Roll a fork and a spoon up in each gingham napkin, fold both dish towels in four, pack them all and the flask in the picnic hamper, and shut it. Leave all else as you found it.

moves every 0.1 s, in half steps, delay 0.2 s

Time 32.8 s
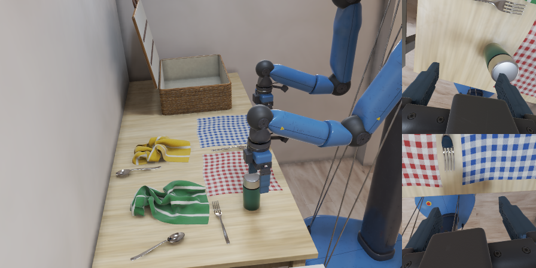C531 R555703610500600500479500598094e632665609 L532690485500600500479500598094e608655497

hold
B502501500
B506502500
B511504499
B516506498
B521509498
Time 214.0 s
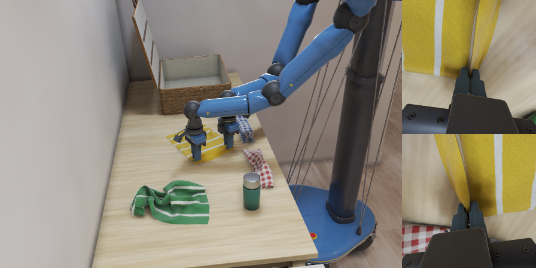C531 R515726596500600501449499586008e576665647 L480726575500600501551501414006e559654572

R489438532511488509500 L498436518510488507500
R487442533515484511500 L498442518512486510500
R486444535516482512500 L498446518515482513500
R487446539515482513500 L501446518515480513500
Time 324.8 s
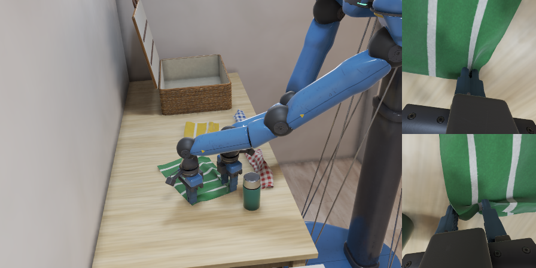C531 R511731530497600504446495584042e577668575 L476731512499600499554500416003e550645502

hold
R500510503499500499497
hold
R500510503501500499497
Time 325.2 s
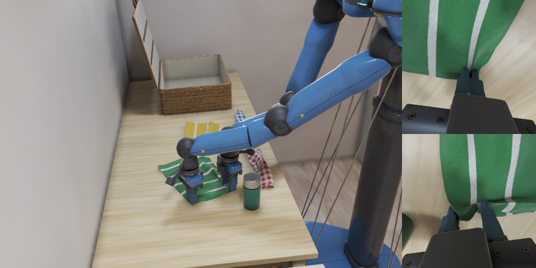C531 R511731530497600505446494584037e577668574 L476731512499600500554500416003e550645502

hold
R501510501501500499497
hold
R501510501499500499497
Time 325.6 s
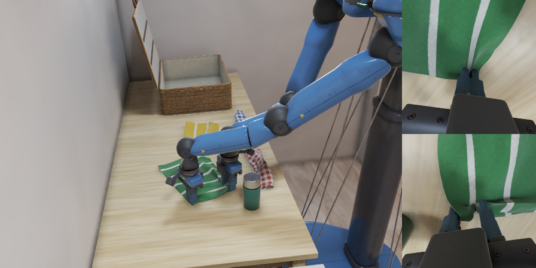C531 R511731530497600505446494584033e577668575 L476731512500600500554500416003e550645502

hold
R501510501500500497497
hold
R501510499500500497497
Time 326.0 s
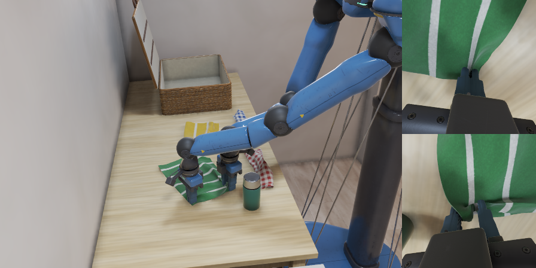C531 R511731530497600504446495584029e577668575 L476731512500600500554500416003e550645502

hold
R501510501500500500497
R501510501
R503510500500500497497
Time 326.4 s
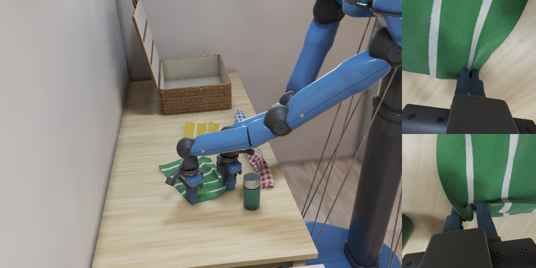C531 R511731530497600505446494584024e577668575 L476731512500600500554500416003e550645502

hold
R501510501499500499497
hold
R503510500500500497497
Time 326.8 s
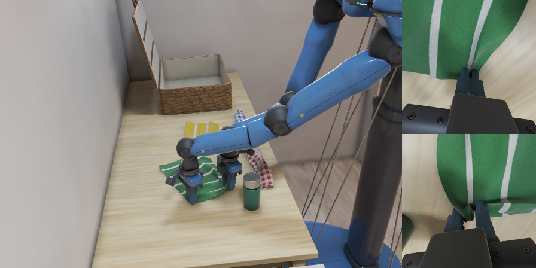C531 R511731530497600505446494584021e577668575 L476731512500600500554500416003e550645502

hold
R501510501500500497497
hold
R503510500499500499497
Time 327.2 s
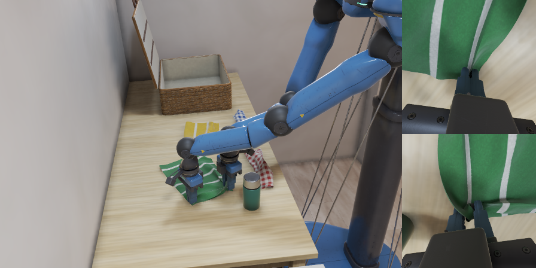C531 R511731530497600505446494584019e576668575 L476731512500600500554500416003e550645502

hold
R503510500500498497497
hold
hold
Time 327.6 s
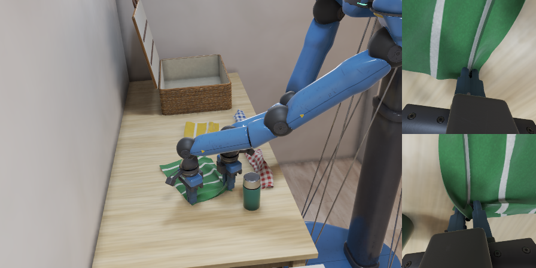C531 R511731530497600504446495584016e577668575 L476731512500600500554500416003e550645502

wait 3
R503510500500500500493
R503510500500500500493
R503508500500500497493
hold
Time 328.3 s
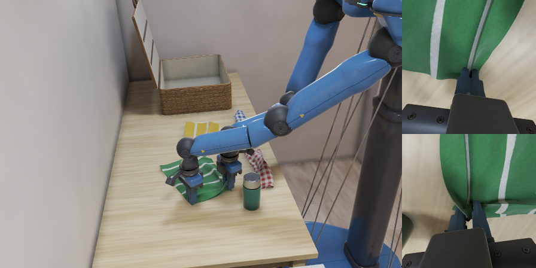C531 R511731530496600505446494584015e577668575 L476731512500600500554500416003e550645502

R500510500500500497494
R501510501500500497494
R501510501499500499494
hold
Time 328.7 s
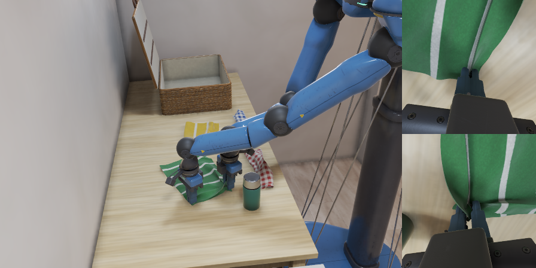C531 R511731530497600505446494584013e577668575 L476731512500600500554500416003e550645502

hold
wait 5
R501508501 L501506499
R497498506 L504496496503498500500
R491486511501498499500 L505484493506494500500
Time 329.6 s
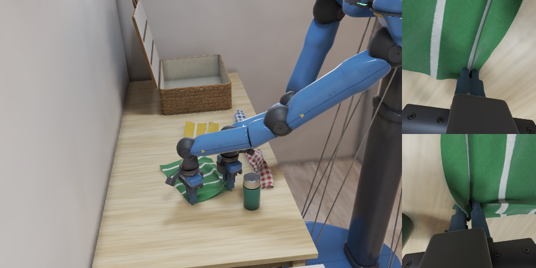C531 R511731530497600504446495584012e577668575 L476731512500600500554500416003e550645502

R488470514503494500500 L503466494507492505500
R488454516504492502500 L503452497508492506500
R489448518507492505500 L504450502511492506500
R489450515508492506500 L500450503510490507500
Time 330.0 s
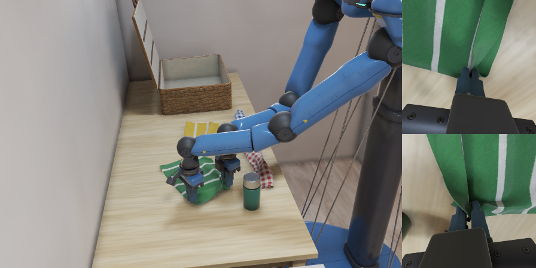C531 R509727532497600505444494582012e576668575 L476727511498600503557504418003e555651500

R493462510508492506500 L500462500508492506500
R495474507507494505500 L500474500506496503500
R497488503 L499486501
L500496503501498501500
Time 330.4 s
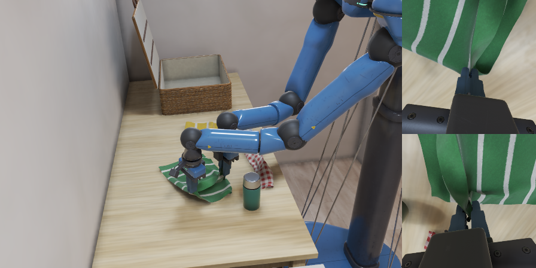C531 R507717535493599510439488578012e576668575 L477717511493599510562512422003e561656498

L501500501
L503500500500500500500
hold
L500500500
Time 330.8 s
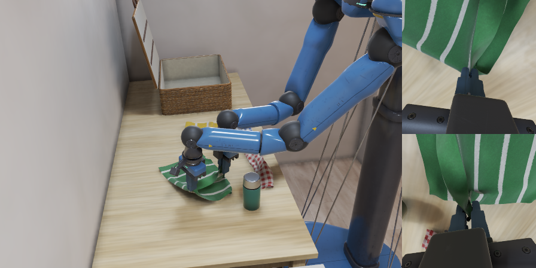C531 R507715536492599511438486577012e576668575 L477715511491599511563514423003e561657497

hold
hold
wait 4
R503506494497502497500
R508514488492504494500
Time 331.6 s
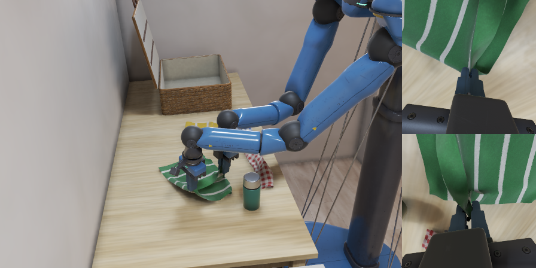C531 R507715536492599511438486577012e576668575 L477715511492599511562514423003e561656497

R509524481488506492500
R509532478486508491500
R510538475489508494500
R507540475493508495500
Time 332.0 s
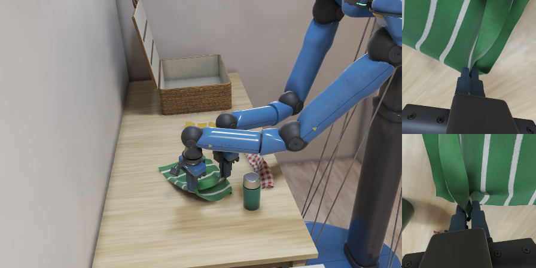C531 R508720532497600505441494580012e576668575 L477715511492599511562514423003e561656497

R504536480496506498500
R502526487497504500500
R502514493
hold
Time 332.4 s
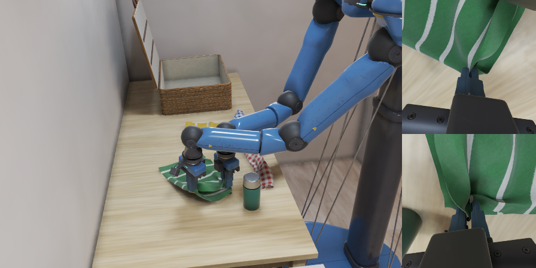C531 R509728528500600500445500583012e574667574 L477715511492599511562514423003e561656497

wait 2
R503500500500500500532
hold
R500498500
hold
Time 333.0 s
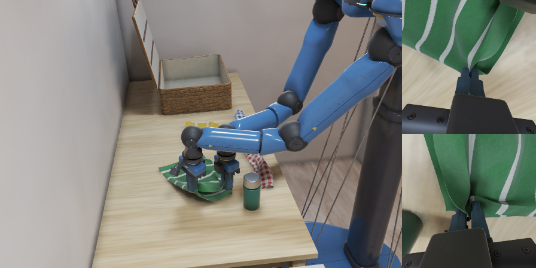C531 R510729527500600500445500584012e574667574 L477715511492599511562514423003e561656497

hold
hold
hold
hold
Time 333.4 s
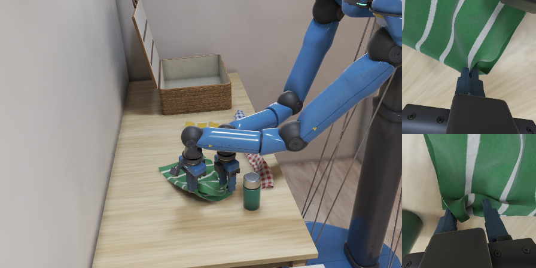C531 R509729527500600500445500584044e574667574 L477715511492599511562514423003e561656497

R500484497500492500500
R502470496500482500500
R502470496500474500500
R500478497500468500500
R499484499500464500500
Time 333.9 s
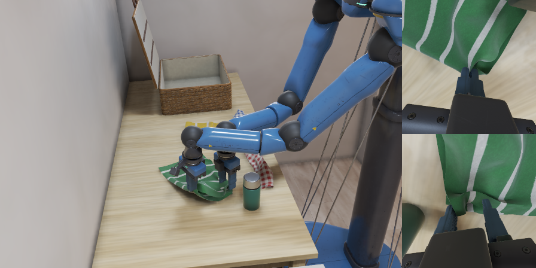C531 R510725527500600500438500578044e574667574 L477715511492599511562514423003e561656497

R499492499501464499500
R497496500500464500500
R499496501500464500500
R500496500500464500500
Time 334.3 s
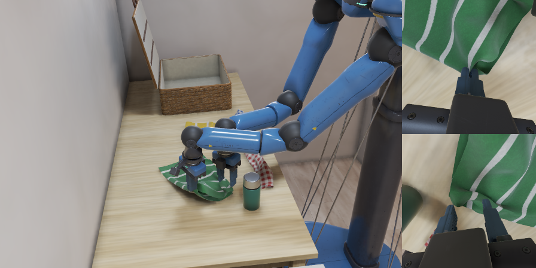C531 R509722526500600500419500559044e574666573 L477715511492599511562514423003e561656497

R499494499500464500500
R497496500500466500500
R497496500500466500500
R497498500500464500500
